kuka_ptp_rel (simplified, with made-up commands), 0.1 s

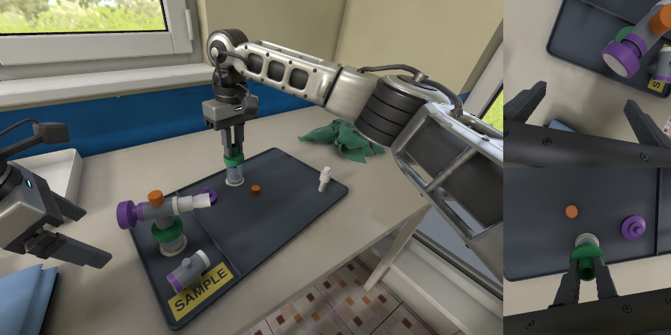R joints 95 16 -80 64 -90 101 -158, 545 -89 863, 1 1 -100, -44 90 1, 20. L joints 85 62 -69 127 -85 84 8, 377 171 851, 19 -29 -94, -84 -54 0, 110. Torso joints 228. Base. Head -15 36. Camera 125 -22 1117, 78 -21 -59, -26 -97 0

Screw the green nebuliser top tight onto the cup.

R: PTP_REL {A1 -0.61, A2 0.07, A3 -0.25, A4 0.21, A5 -0.32, A6 -0.63, A7 0.05}
R: GRIP(0.0)
